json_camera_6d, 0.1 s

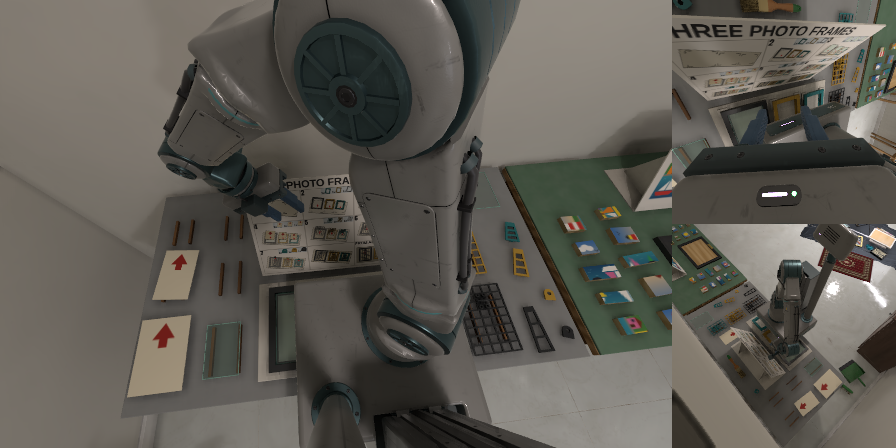R -102 -28 579, 48 36 80, 87 -30 -38, 49. Base. Head -6 62. Camera 797, 0 -47 -88
{"arm": {"position": [-0.102, -0.028, 0.579], "rotation": [-0.105, -0.881, 0.461, 0.873, -0.304, -0.382], "gripper": 0.049}, "base": [0.000, 0.000, 0.000], "head": [-0.103, 1.083]}

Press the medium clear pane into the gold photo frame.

{"arm": {"position": [-0.048, -0.066, 0.577], "rotation": [-0.104, -0.880, 0.464, 0.904, -0.278, -0.324], "gripper": 0.086}, "base": [0.000, 0.000, 0.000], "head": [-0.104, 1.083]}
